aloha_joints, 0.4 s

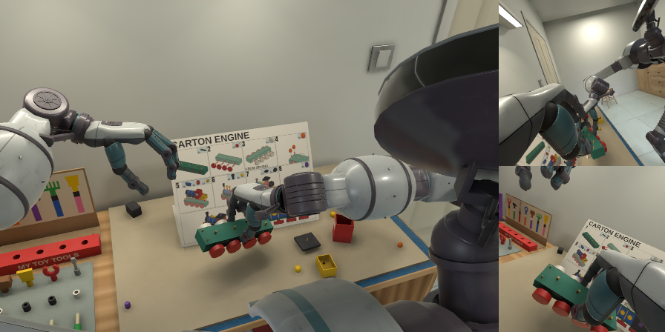R joints 97 33 -81 126 27 -77 84, 640 96 134, 16 25 -96, 96 20 21, 27, tips 22 25 153, 22 90 155, 9 56 78. L joints 106 62 -68 89 146 -87 -55, 646 281 320, -33 -39 -86, -4 92 -40, 46, tips 22 -25 153, 33 -91 155, 9 -92 155. Torso joints 419. Base. Camera -66 326 822, 78 -28 -56, -33 -94 2
[1.851, 1.088, -1.179, 1.549, 2.545, -1.513, -0.962, 0.39, 0.022, -0.025, 0.153, 0.033, -0.091, 0.155, 0.009, -0.092, 0.155, 1.695, 0.574, -1.422, 2.197, 0.472, -1.342, 1.462, 0.23, 0.022, 0.025, 0.153, 0.022, 0.090, 0.155, 0.009, 0.056, 0.078, 0.419, 0.000, 0.000, 0.000]

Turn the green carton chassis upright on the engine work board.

[1.820, 1.209, -1.203, 1.701, 2.378, -1.302, -0.919, 0.39, 0.022, -0.025, 0.153, 0.033, -0.090, 0.155, 0.009, -0.092, 0.155, 1.710, 0.446, -1.467, 2.089, 0.559, -1.617, 1.501, 0.10, 0.023, 0.036, 0.151, 0.024, 0.079, 0.153, 0.009, 0.056, 0.078, 0.418, 0.000, 0.000, 0.000]
